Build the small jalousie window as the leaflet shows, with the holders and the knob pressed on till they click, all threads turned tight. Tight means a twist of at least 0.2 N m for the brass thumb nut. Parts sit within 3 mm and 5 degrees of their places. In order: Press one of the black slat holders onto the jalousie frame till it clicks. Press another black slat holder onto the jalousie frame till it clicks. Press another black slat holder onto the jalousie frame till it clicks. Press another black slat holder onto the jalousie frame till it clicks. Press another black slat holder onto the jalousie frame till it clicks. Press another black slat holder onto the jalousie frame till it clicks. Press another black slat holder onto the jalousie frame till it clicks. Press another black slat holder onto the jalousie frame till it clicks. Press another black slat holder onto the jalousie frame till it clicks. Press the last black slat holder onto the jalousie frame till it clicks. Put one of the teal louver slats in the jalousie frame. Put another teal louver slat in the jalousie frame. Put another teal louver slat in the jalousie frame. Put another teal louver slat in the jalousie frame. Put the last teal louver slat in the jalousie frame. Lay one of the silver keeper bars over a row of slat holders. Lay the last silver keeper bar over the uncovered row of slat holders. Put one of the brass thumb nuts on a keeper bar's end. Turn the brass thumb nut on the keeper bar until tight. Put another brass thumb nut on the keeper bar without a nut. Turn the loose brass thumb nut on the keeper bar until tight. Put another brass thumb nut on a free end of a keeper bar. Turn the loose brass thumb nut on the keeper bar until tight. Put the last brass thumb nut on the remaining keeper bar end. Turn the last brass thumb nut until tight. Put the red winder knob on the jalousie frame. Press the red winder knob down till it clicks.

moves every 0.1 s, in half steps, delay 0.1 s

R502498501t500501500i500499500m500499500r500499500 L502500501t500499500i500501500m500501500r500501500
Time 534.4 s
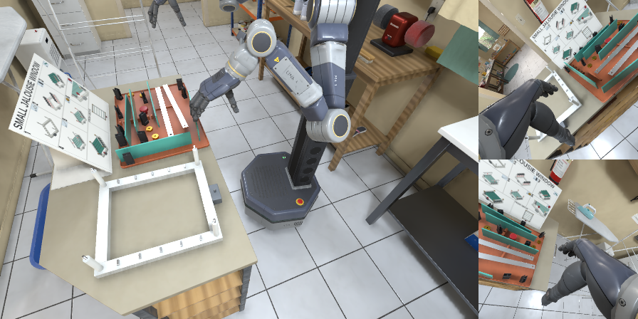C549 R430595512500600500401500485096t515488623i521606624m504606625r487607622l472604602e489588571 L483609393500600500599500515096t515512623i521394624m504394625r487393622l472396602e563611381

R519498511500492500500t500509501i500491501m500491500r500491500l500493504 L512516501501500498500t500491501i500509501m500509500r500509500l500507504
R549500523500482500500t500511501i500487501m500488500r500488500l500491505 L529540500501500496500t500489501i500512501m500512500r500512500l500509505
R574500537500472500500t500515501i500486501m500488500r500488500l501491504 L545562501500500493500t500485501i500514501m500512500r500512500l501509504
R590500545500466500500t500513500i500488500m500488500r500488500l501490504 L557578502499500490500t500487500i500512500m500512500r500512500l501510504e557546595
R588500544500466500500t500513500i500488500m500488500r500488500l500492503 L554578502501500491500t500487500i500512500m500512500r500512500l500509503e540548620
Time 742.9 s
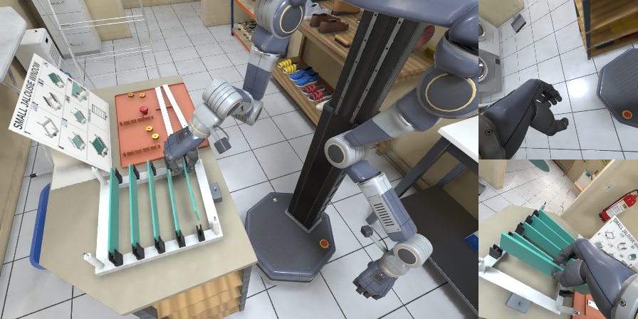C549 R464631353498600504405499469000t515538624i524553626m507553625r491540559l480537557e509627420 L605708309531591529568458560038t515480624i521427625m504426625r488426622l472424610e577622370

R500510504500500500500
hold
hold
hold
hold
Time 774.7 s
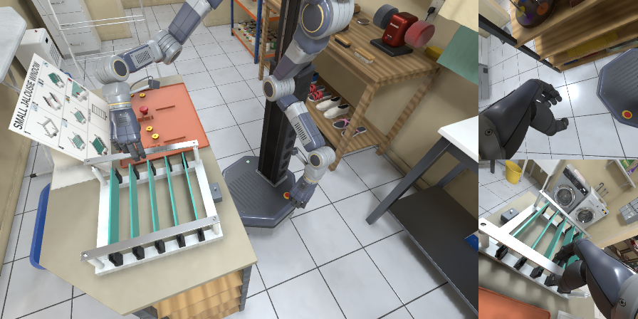C549 R425636376497600500530501405017t516530624i524562625m507562625r490540559l480538556e434601474 L564708385532591528568458560038t515480624i521427625m504426625r488426622l472424610e536622447

R502512502
hold
R502500502
hold
hold
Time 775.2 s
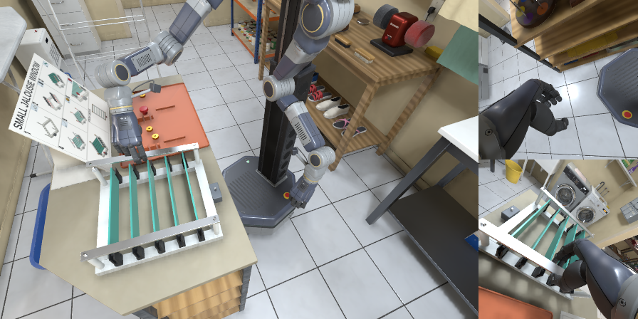C549 R425638376497600500530501405017t516530624i524562625m507562625r490540559l480538556e434601474 L564708385532591528568458560038t515480624i521427625m504426625r488426622l472424610e536622447

R502502502500500498500
R500508502502500496500
R500510500502500496500
R500508500500500496500
R500508502500500496500
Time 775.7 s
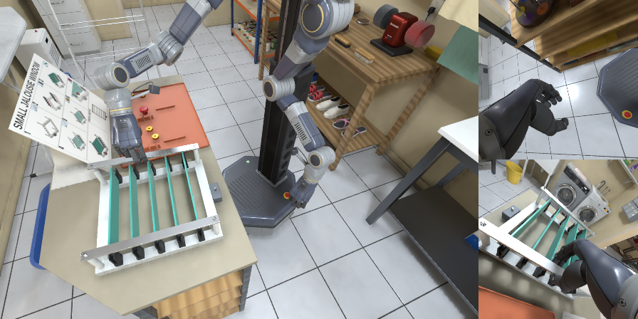C549 R425640376499600501530501405017t516530624i524562625m507562625r490540559l480538556e435601473 L564708385532591528568458560038t515480624i521427625m504426625r488426622l472424610e536622447

R500508502502500496500
R502506502l500499501
Ri499495499
hold
Rl501499501
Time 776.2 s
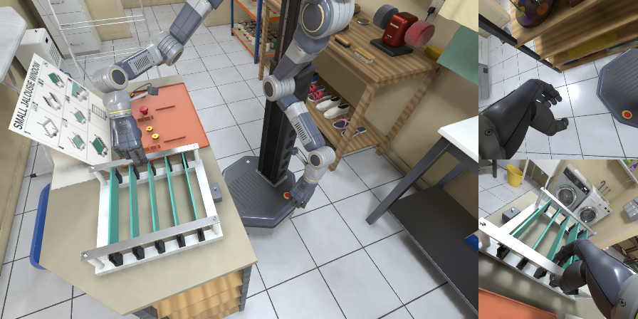C549 R425641376502600501530500405017t516530624i524561625m507562625r490540559l479537557e435601473 L564708385532591528568458560038t515480624i521427625m504426625r488426622l472424610e537622447

hold
Rl501499501
R500508504t501513497i500498500m500494498
R502512504502500500500t500504499i500499500m500498499
R502516504t500499500i500501500m500501500l500501500
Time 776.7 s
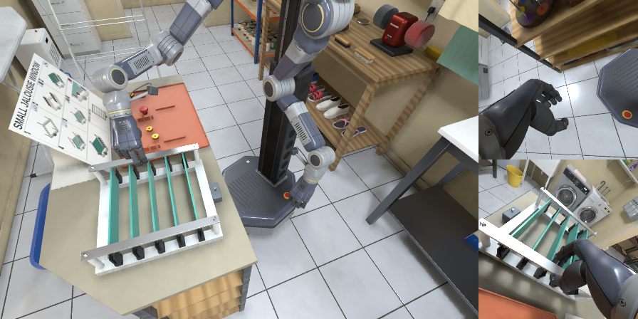C549 R425641376502600501530500405017t516529624i524562625m507562625r490540559l480536558e435601473 L564708385532591528568458560038t515480624i521427625m504426625r488426622l472424610e537622447

Rt500498500i500503500m500502500
R502512506t500498499i500505500m500504500
R502486506504500500500t500497500i500506501m500505500
R500462512504502500500t500493500i500513501m500508500r500500502l500501501
R495458538500512502500t500495500i500509500
